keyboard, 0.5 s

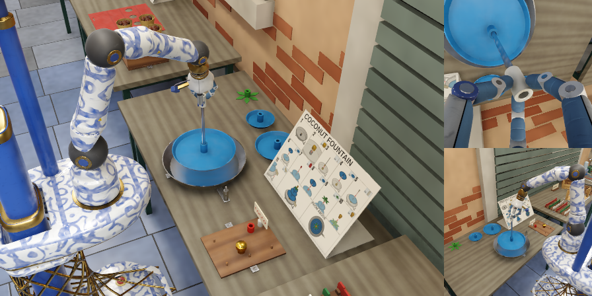R -69 986 1385, 3 92 38, 7 -38 92, 18, tips 0 -15 145, 16 10 146, -15 9 146. Base. Camera 2046, 0 66 75, 100 0 0

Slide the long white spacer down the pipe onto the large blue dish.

> f75 i6 l1 x15
